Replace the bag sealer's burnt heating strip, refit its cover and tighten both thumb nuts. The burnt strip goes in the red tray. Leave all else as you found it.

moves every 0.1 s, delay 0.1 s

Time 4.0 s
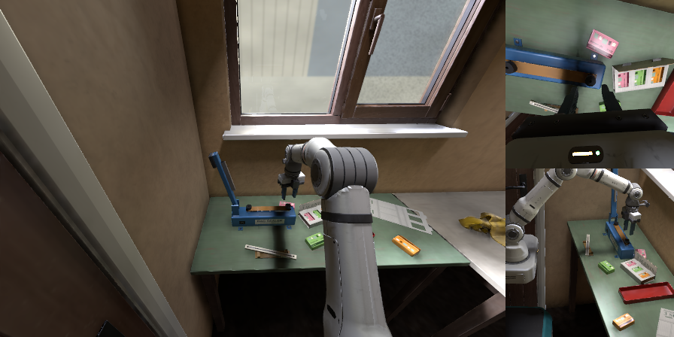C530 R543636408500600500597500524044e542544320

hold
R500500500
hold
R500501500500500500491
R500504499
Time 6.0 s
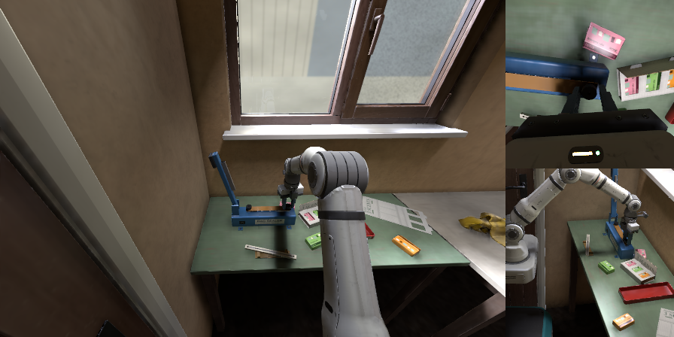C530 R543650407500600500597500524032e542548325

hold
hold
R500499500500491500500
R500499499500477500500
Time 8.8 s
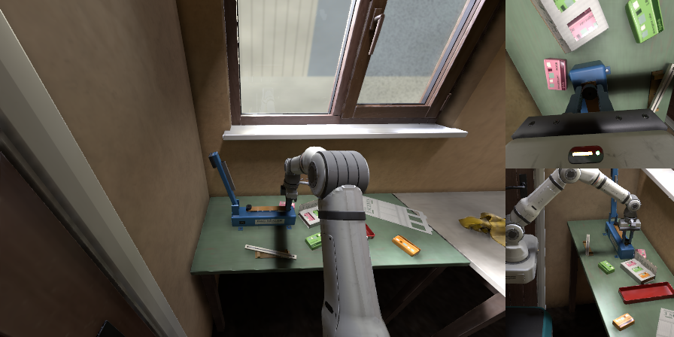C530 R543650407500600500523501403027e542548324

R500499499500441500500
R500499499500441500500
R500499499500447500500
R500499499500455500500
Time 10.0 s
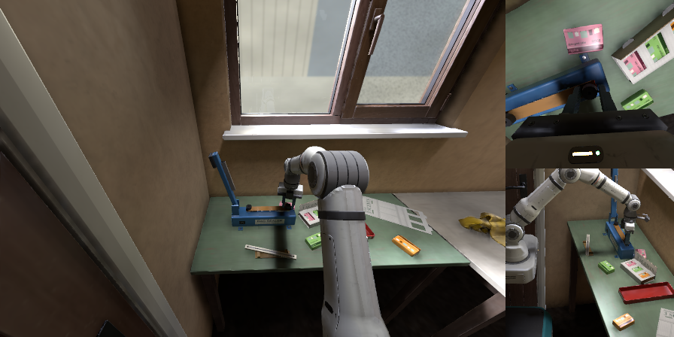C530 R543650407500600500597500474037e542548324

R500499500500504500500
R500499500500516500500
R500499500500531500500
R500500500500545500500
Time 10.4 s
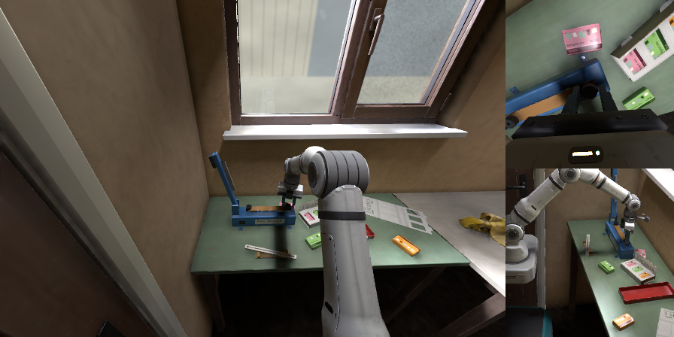C530 R543650407500600500592500460036e542548324

R500500500500553500500
R500500500500557500500
R500500500500558499500
R500500500500558499500
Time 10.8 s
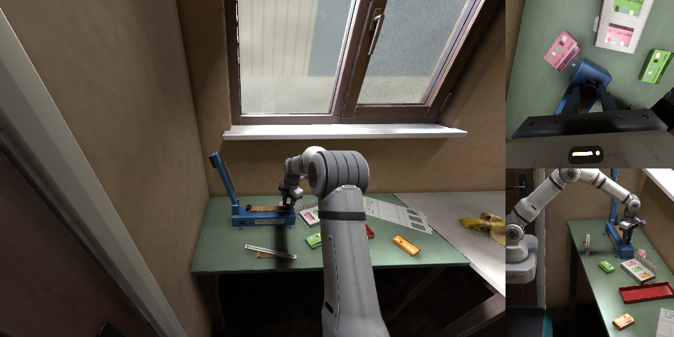C530 R543650407500600500542500409036e542548324

R499500500500558500500
R500500500500558500500
R500499500500558500500
R500499500500558500500
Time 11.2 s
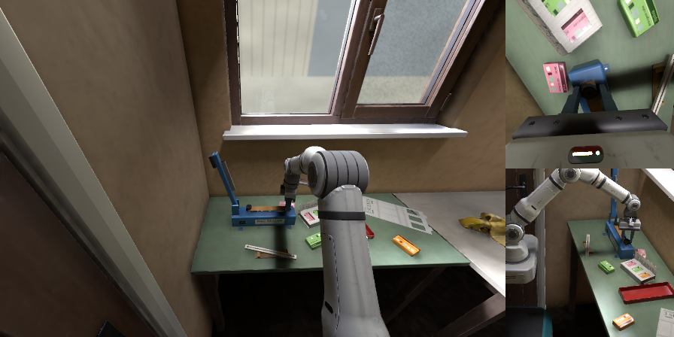C530 R543650407500600500463500407036e542548324

R500499500500558500500
R500500499500558500500
R500500500500558500500
R500500500500559500500
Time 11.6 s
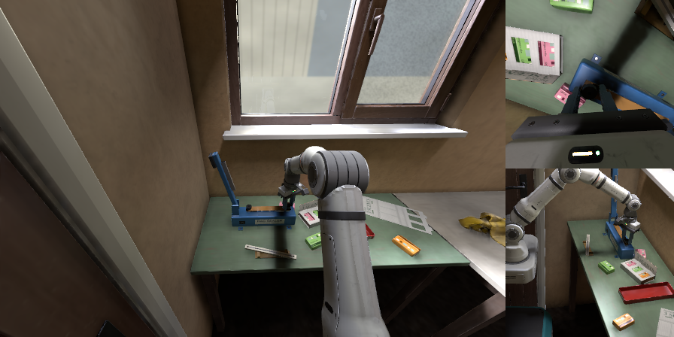C530 R543650407500600500407500462036e542548324

R500500500500559500500
R500500500500558500500
R500499500500558500500
R500499500500558500500
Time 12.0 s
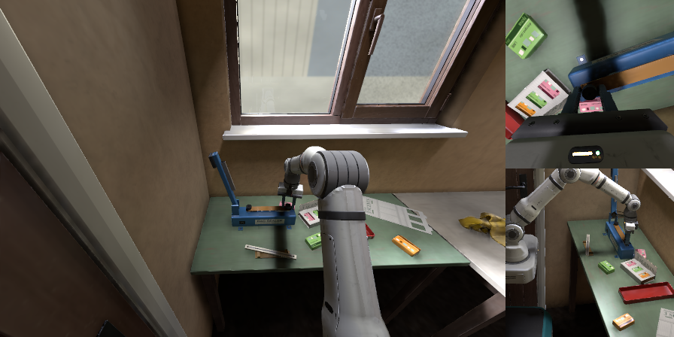C530 R543650407500600501409500541036e542548324

R500500499500558500500
R500500499500558500500
R500500500500558500500
R500500500500558500500
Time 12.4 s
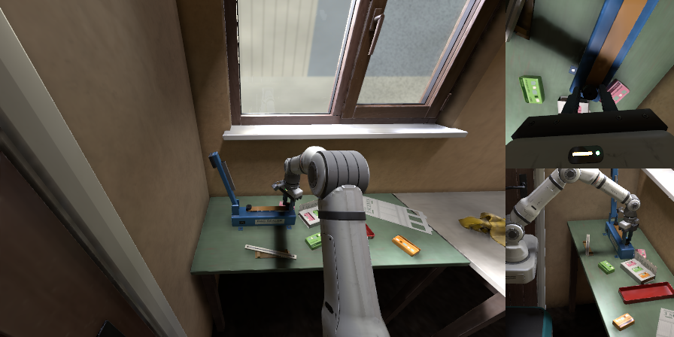C530 R543650407500600501467500594036e542548324

R500500500500558500500
R500499500500558500500
R500499500500558500500
R500500500500558500500
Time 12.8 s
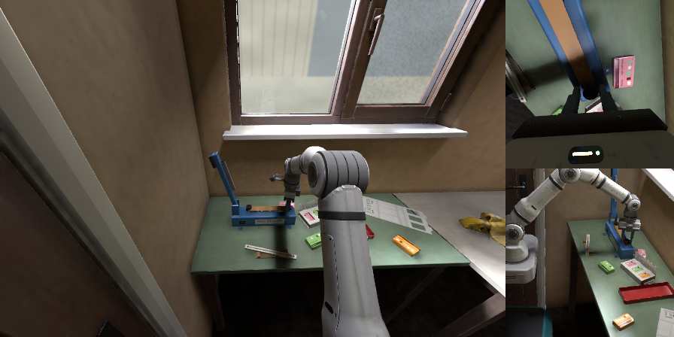C530 R543650407500600500545500589036e542548324

R500500500500556500500
R500500500500550500500
R500500500500540499500
R500500499500523499500
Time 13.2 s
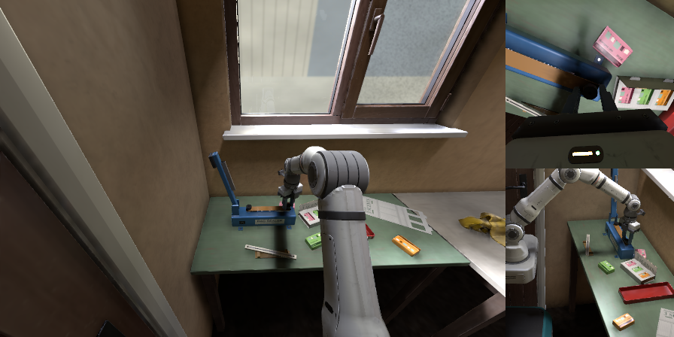C530 R543650407500600500593500536036e542548324

R500499500500508500500
R500499500
hold
R500500500500500500488
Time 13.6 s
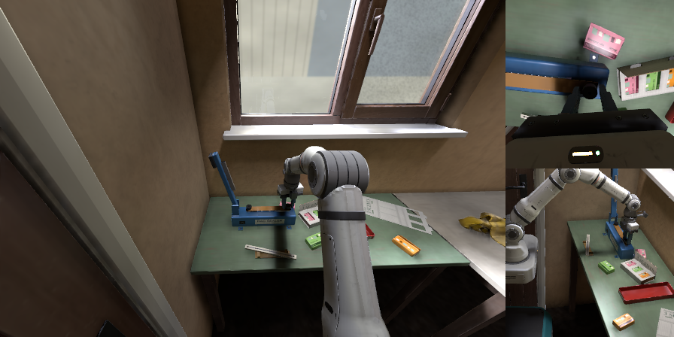C530 R543650407500600500597500524036e542548324

R500500500
hold
hold
hold
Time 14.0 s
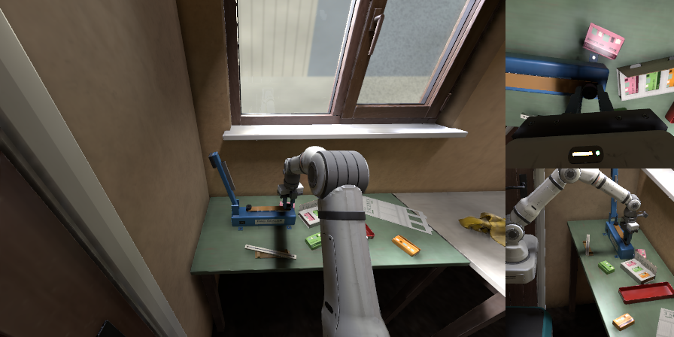C530 R543650407500600500597500523027e542548324

R499500499500491500500
R499500499500476500500
R499500499500461500500
R499499499500450500500
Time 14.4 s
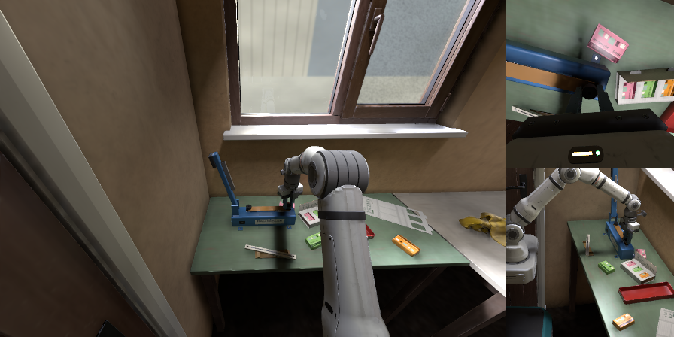C530 R543650407500600501587500550027e542548324

R499499499500444500500
R499498499500441500500
R499498499500441500500
R499497499500441500500
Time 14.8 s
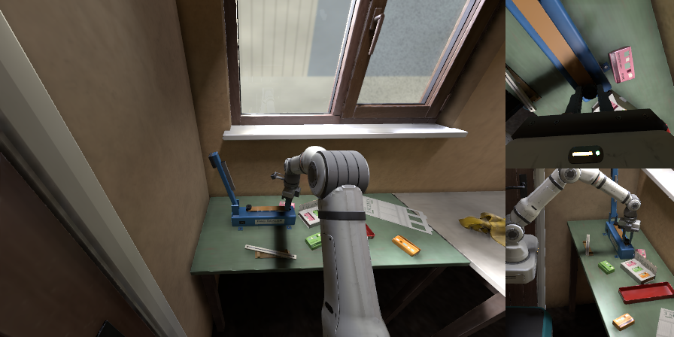C530 R543650407500600501526499597027e542547324

R499497499500441500500
R499497499499441500500
R499497499499442500500
R499497499499442500500
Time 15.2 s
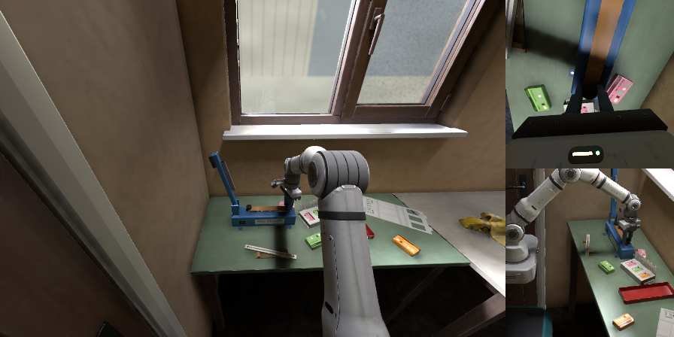C530 R543650407500600501440500580027e542548324

R499497499499441500500
R499497499499441500500
R499497499499441500500
R499497499499441500500
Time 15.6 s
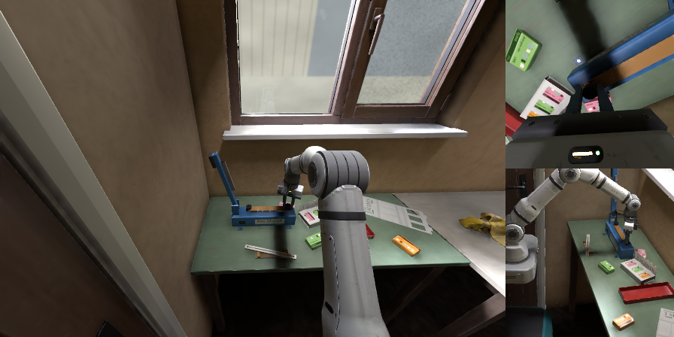C530 R543650407500600501401500512027e542547324

R499497499499441500500
R499497499499441500500
R500497499500441500500
R500497499500441500500
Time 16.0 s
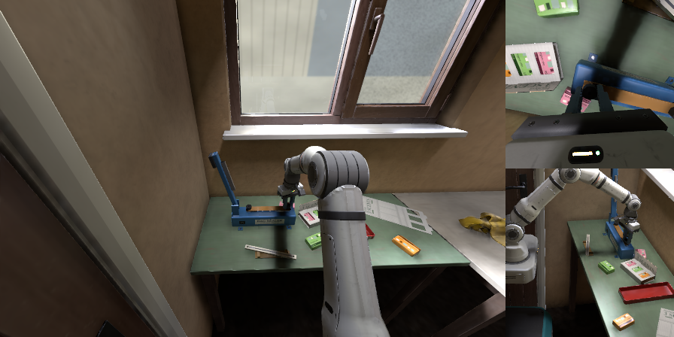C530 R543650407500600501417500444027e542548324

R500497499500442500500
R500497499500442500500
R500497499500442500500
R500497499500441500500
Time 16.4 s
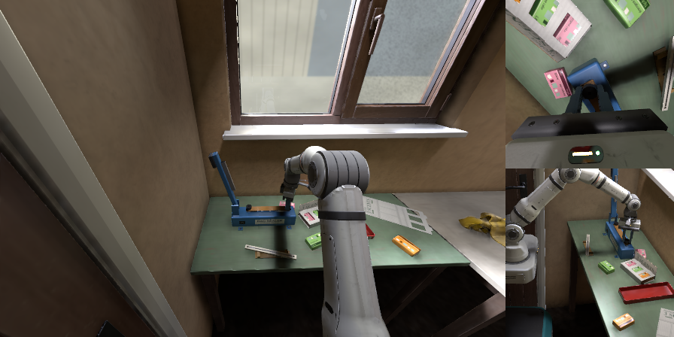C530 R543650407500600501493501400027e542547324

R500497499500442500500
R500497499500442500500
R500497499499442500500
R500497499499442500500
